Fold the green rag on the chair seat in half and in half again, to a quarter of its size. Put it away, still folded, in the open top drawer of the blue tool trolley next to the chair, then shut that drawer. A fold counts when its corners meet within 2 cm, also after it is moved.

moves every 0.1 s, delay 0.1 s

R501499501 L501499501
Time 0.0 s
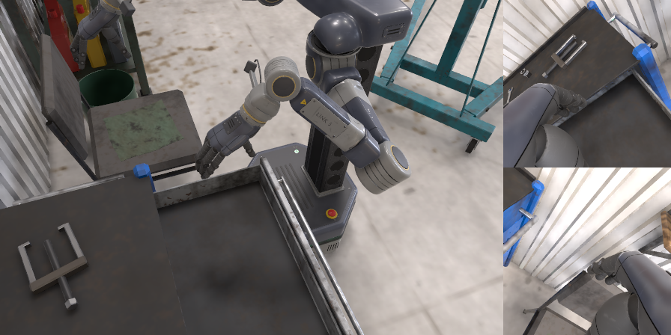C551 R404661470500600500406500467096t515488623i521606624m504606625r487607622l472604602e440647547 L485675396500600500594500533096t515512623i521394624m504394625r487393622l472396602e570670388

Lm500502500
Li498500500m500519499r500511501l500502501
Li496500500m500544485r500542494l502524507
R500500502 Li495500500m501555462r502563467l506554496
Lm502541456r503550448l507561468
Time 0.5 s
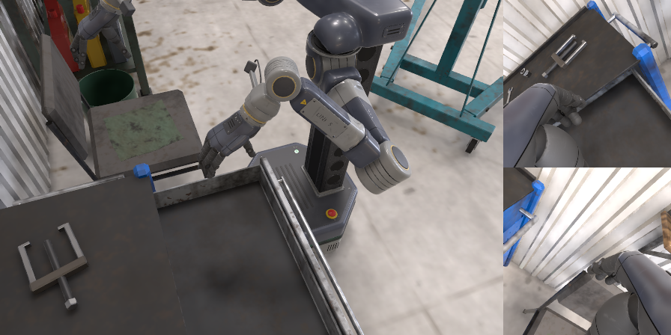C551 R404661470500600500406500467096t515488623i521606624m504606625r487607622l472604602e440647547 L485675396500600500594500533080t515512623i517394624m504439609r488438613l474424609e570670388

Li498500500m502517469r502523457l505538455
Lm501504488l501510466
Lm500501494l500499484
Lm500500496r500500498
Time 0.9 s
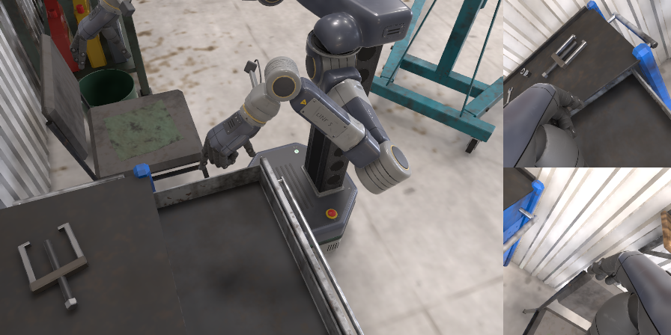C551 R404661470500600500406500467096t515488623i521606624m504606625r487607622l472604602e440647547 L485675396500600500594500533072t515512623i515395624m506457578r490461570l478461563e570670388

Rm500498500 Lr500499496l501500496
Ri498500500m500481499r500489501l500498501
Ri496500500m500456485r500458494l502476507 Lm500500499r500500498
Ri495500500m502445462r502437467l506446496 Lr500500499
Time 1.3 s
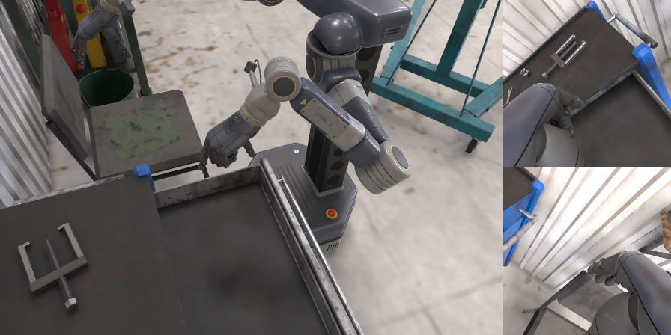C551 R404661470500600500406500467092t515488623i519605624m504583622r487590622l472597606e440647547 L485675396500600500594500533072t515512623i515394624m506456575r490460567l479461559e570670388

Rm502459456r503450448l507439468
Ri498500500m502483469l505462455
Rl501489465
Rm500499494l500500486
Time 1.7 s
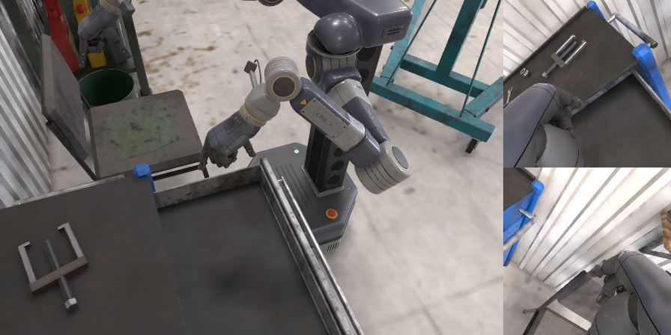C551 R404661470500600500406500467072t515488623i516605624m506544579r490540571l479538566e440647547 L485675396500600500594500533072t515512623i515394624m506456574r490460566l479461559e570670388

Rt500501500i500499500m500500496r500500495l500501494 Lt500499500i500501500
R500502505t500509501i500491501 L497500508t500491502i500509502
R500507511500499500500t500513501i500489501 L493500517500501500500t500488501i500512501
R498512519500498500500t500515501i500485501 L488500528500502500500t500485501i500515501
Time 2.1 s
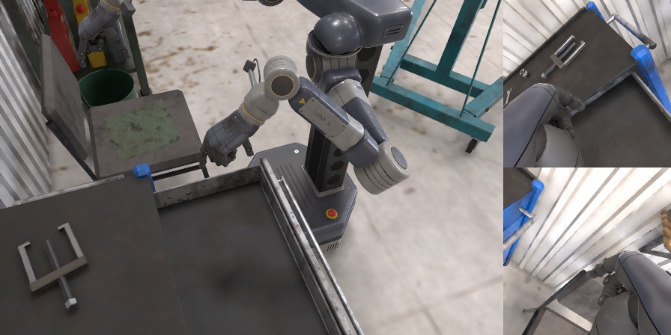C551 R404662472500600500406500467060t515496624i516597625m506544575r490540567l478539560e439649549 L484675399500600500595500532060t515505625i515403625m506456574r490460566l479461559e568670387

R497516524499497500500t500513500i500486500 L483501538500502500500t500489500i500512500
R496519528499497500500t500505500i500498500 L480502544499503500500t500489500i500511500e469485491
R496521530500497500500t500513500i500488500m500500498r500501498l500500498 L479502546500503500500t500495500i500505500e464482492
R496521530500496500500t500505500i500495500m500500499r500501500l500500499 L479502546500503500500t500495500i500504500e458484494
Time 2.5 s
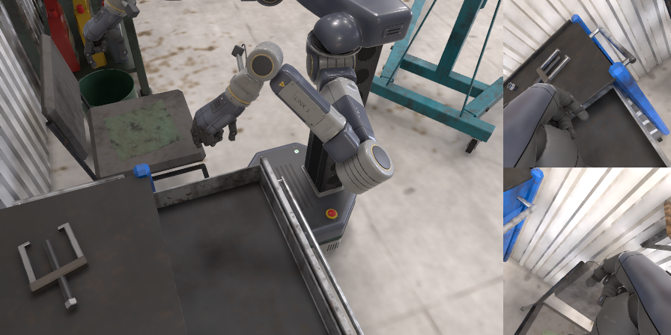C551 R402671483500600500407500462042t515508624i515586625m506544574r490540566l478539560e439657561 L475676417501600500596500528039t515491625i515417625m506456574r490460566l479461559e555664383

R496521529500496500500t500511500i500488500r500500499 L479502547500503501500t500501500i500501500e453484498
R496521530500497500500t501525495i502476495m500500497r500500497l501501498 L479503547500503501500t500491499i500511499m500500499r500499498e451483502
R497521530500497500500t500498500i500502500m500500501r500500501l501500501 L479505546500503500500t500498500i500501500m500500501r500499500e449485506
R497521530500497500500 L478507546501503500500t500489499i500510499m500500499r500500499e449487511
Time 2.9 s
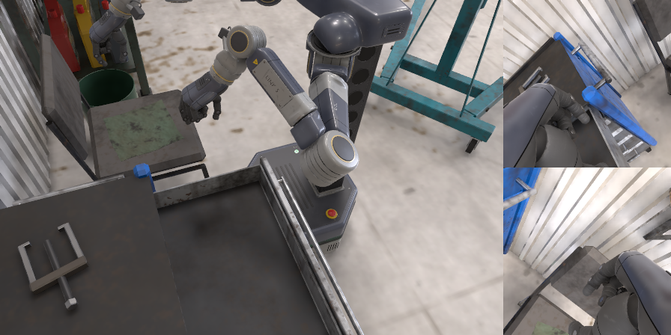C551 R400680496500600500409500458013t516527623i517566624m506544572r490540564l479539558e442666574 L466678437500600499597500524031t515486624i515424625m506456574r490460566l479461559e533656384

R496522529500497500500m500500502r500500502 L478509545501503500500t500502500i500495500m500500501r500500501e450489515
R496521529500496500500i499505500 L478511544500503501500e452492518
R496521529500496500500 L477512543500503501500e454494522
R496521529500497500500 L477515543500503501500e456499525
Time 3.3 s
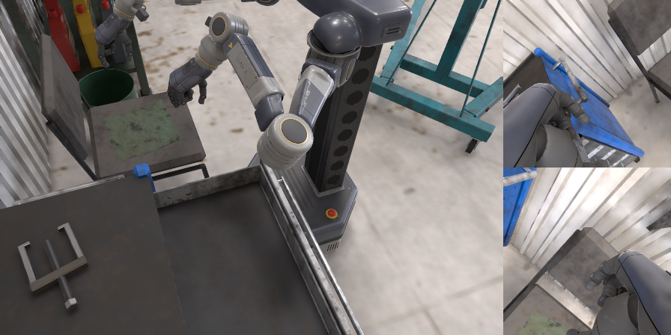C551 R398690508500600500412499453035t515512624i515581625m506544574r490540566l479539560e448675586 L455683457500600500598500520034t515487624i515420625m506456575r490460566l479461559e511652392

R497521529500497500500 L478517542500503500500e460501526
R497521529500497500500 L478519541500504500500e464503528
R497521529500496500500e518515519 L478520540500504501500e468507529
R496521529500496500500e519513518 L477522538500503501500e471509529
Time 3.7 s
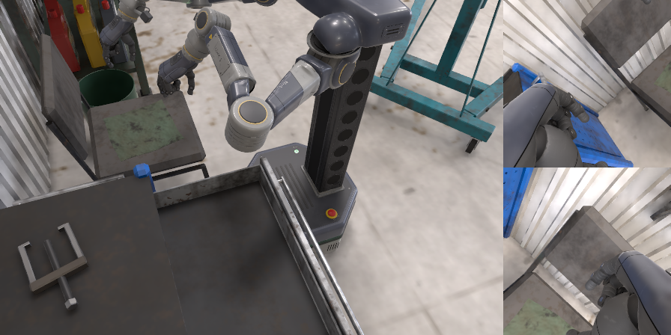C551 R396700521500600499415499448035t515512624i515581625m506544574r490540566l479539560e456683595 L445691475500600499599500514035t515487624i515419625m506456575r490460566l479461559e495653405

R496520529500497500500e512507509 L477524537501503501500e474510530
R497522528500497500500e509506507 L478526536501503501500e478512530
R497521528500497501500e520515512 L478526535500503501500e480513531
R497521529499497501500 L478526535500504501500e482514532
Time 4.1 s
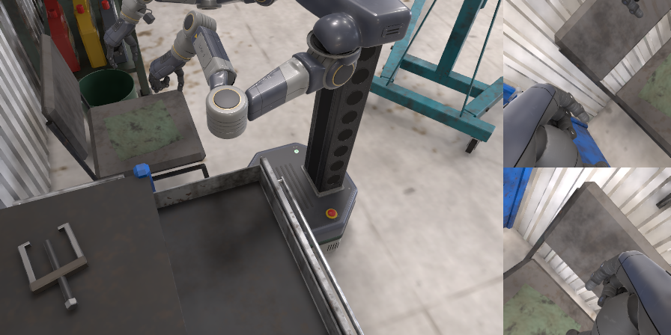C551 R394709534500600500417500444035t515512624i515581625m506544574r490540566l479539560e464689602 L434702491500600499600500510035t515487624i515419625m506456575r490460566l479461559e484658419

R496520529500497501500 L478527536501504500500e484513533
R496521529500496500500 L478528535501503500500e486513533
R497521528500496500500 L477527534500503501500e488513534
R497521528500497500500 L477526535500504501500e490513536
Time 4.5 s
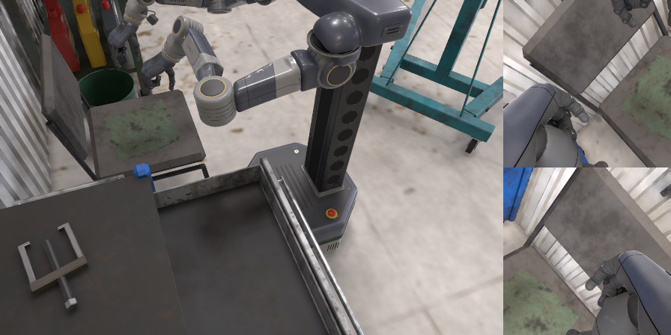C551 R392719547500600499420499439035t515512624i515581625m506544574r490540566l479539560e472694605 L424715508500600499600500504035t515487624i515419625m506456575r490460566l479461559e477663434

R497520528500497500500 L477526535501504501500e492512537
R496520528500497501500 L478527535501503501500e494512540
R496521528500497501500 L477527534501503501500e496512542
R497519526500497500500 L479524531500503501500
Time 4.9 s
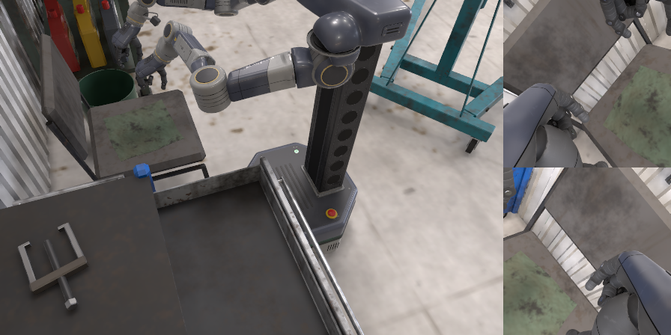C551 R390729559499600499423498436035t515512624i515581625m506544574r490540566l479539560e478697607 L414727524500600499600500499035t515487624i515419625m506456575r490460566l479461559e475668452

R497516523501497500500 L482520527500503501500
R498512518 L485516522501502501500
R499509513500499500500 L489513516501501501500
R500506508500499500500 L493507509501501501500
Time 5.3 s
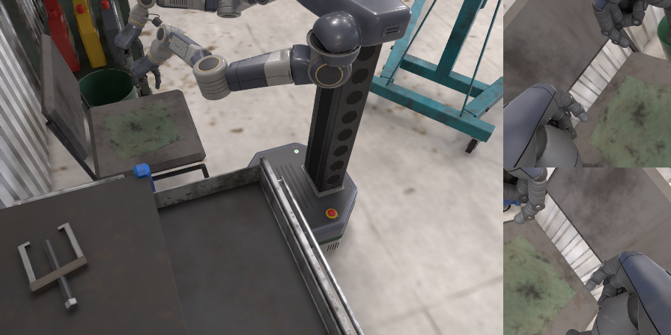C551 R388735568499600499425499433035t515512624i515581625m506544574r490540566l479539560e480698607 L407735534499600499600501496035t515487624i515419625m506456575r490460566l479461559e476672466

hold
hold
L501499499
hold
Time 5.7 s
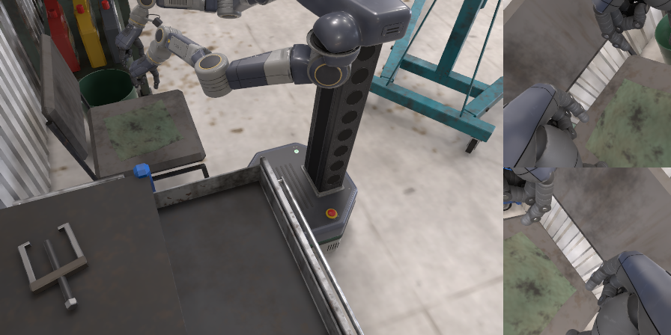C551 R388736569499600499426499433035t515512624i515581625m506544574r490540566l479539560e480699607 L406736535499600500600501495035t515487624i515419625m506456575r490460566l479461559e476672467

hold
R502498499
hold
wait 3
Le504512501
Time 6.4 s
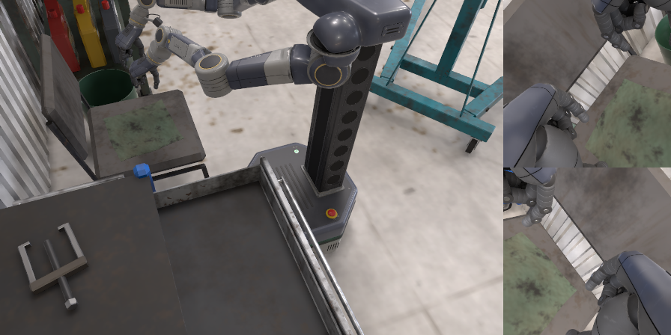C551 R389735569499600499426499433035t515512624i515581625m506544574r490540566l479539560e480699607 L406736535499600500600501495035t515487624i515419625m506456575r490460566l479461559e476672468

Le506520503
Le508523505
Le508521506
Le509519507
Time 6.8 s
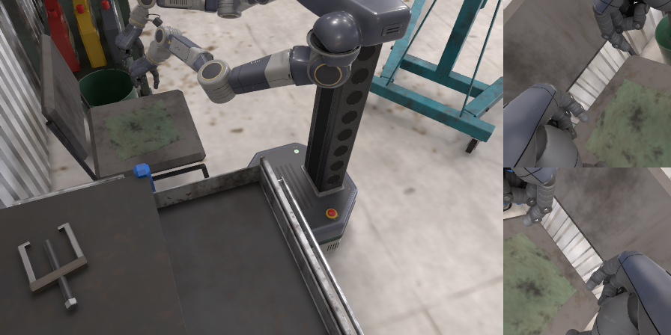C551 R389735569499600499426499433035t515512624i515581625m506544574r490540566l479539560e480699607 L406736535499600500600501495035t515487624i515419625m506456575r490460566l479461559e479681469

Le508517509
L501499500e509516510
Le510516511
Le510514511
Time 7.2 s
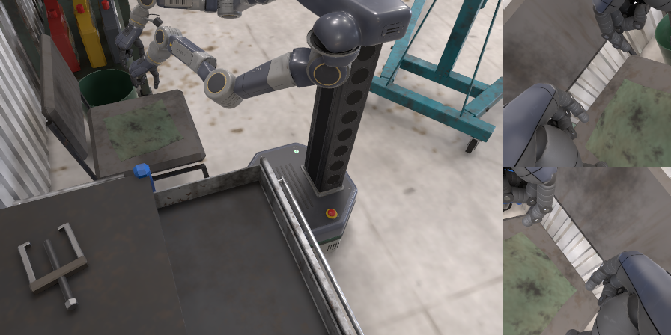C551 R389735569499600499426499433035t515512624i515581625m506544574r490540566l479539560e480698607 L406736535499600500600501495035t515487624i515419625m506456575r490460566l479461559e483689472

Le510513512
L501498500e511512513
Le511510514
Le511508514
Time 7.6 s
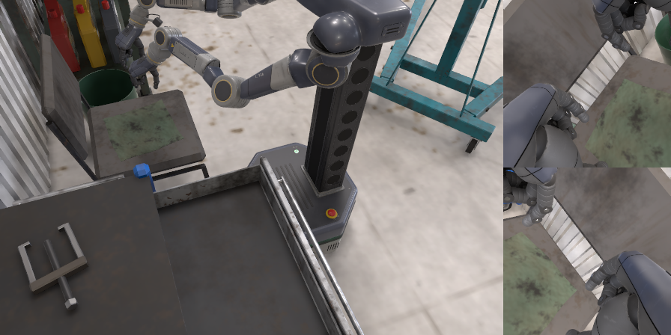C551 R389735569499600499426499433035t515512624i515581625m506544574r490540566l479539560e480698607 L406735535499600500600501495035t515487624i515419625m506456575r490460566l479461559e488694477

Le511508514
Le510507515
Le510505515
Le510503516
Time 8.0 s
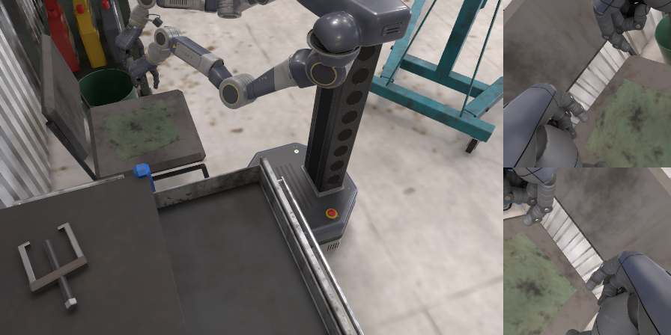C551 R389735569499600499426499433035t515512624i515581625m506544574r490540566l479539560e480699607 L406736535499600500600501495035t515487624i515419625m506456575r490460566l479461559e493698483

Le510502516
hold
L501499499
hold
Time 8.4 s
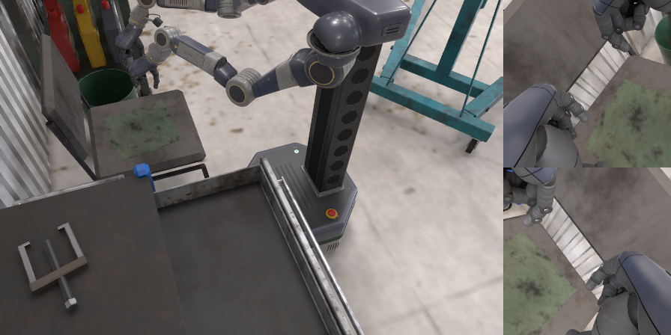C551 R389735569499600499426499433035t515512624i515581625m506544574r490540566l479539560e480699607 L406736535499600500600501495035t515487624i515419625m506456575r490460566l479461559e496699487

hold
hold
R501498500e499503497
Re499511488
Re498517481
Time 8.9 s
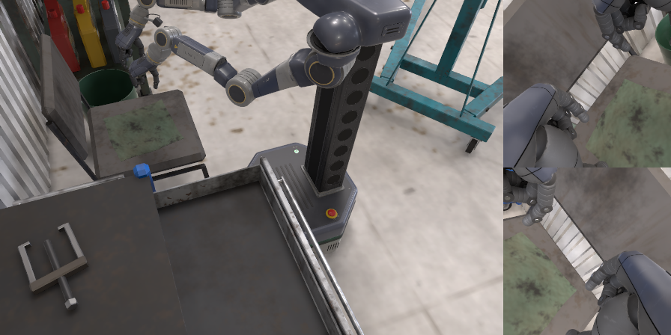C551 R389735569499600499426499433035t515512624i515581625m506544574r490540566l479539560e480701605 L406736535499600500600501495035t515487624i515419625m506456575r490460566l479461559e495698487

Re498518478
Re497517477
R501499499e496515477
Re496513477
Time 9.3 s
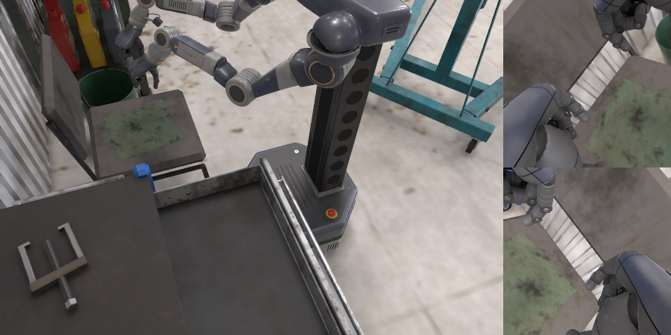C551 R389735569499600499426499433035t515512624i515581625m506544574r490540566l479539560e479708595 L406736535499600500600501495035t515487624i515419625m506456575r490460566l479461559e495698487

Re495511478
Re495510478
Re494509478
Re494507478
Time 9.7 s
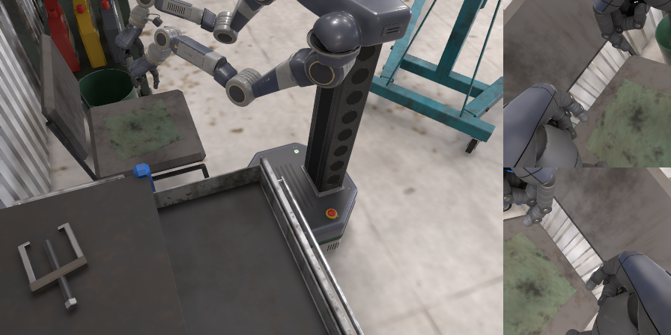C551 R389735569499600499426499433035t515512624i515581625m506544574r490540566l479539560e477713585 L406736535499600500600501495035t515487624i515419625m506456575r490460566l479461559e495699487

Re494505478
Re495504480
hold
hold
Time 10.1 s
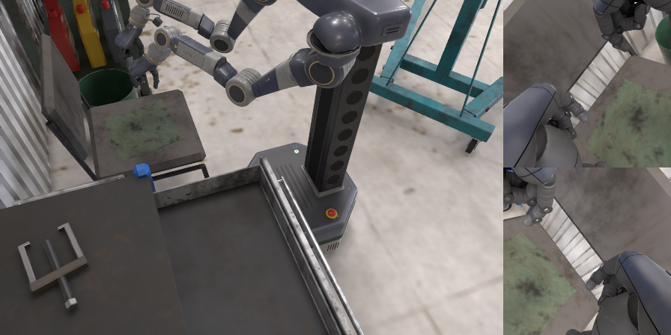C551 R389735569499600499426499433035t515512624i515581625m506544574r490540566l479539560e475715578 L406735535499600500600501495035t515487624i515419625m506456575r490460566l479461559e495698487

R501499500
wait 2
L501500499
R501502500e499503499 L501503499e501503503
R501508500e499509499 L501508499e501508503
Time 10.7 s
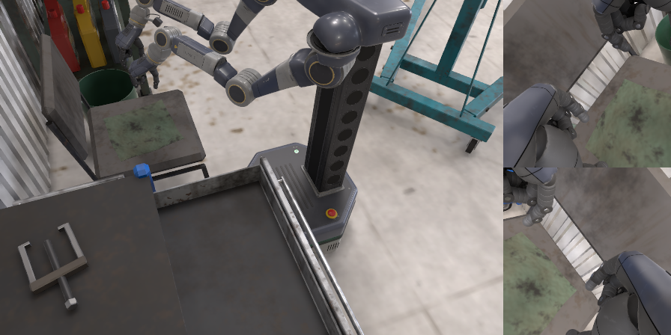C551 R388736569499600499426499433035t515512624i515581625m506544574r490540566l479539560e475715578 L406736535499600500600501495035t515487624i515419625m506456575r490460566l479461559e496699488

R501514499e499515499 L502514500e500514502
R501518499e500519500 L501518500e499518501
R501522499e500521500 L501522500e500520500
R501525500e501522499 L501524500e500520500
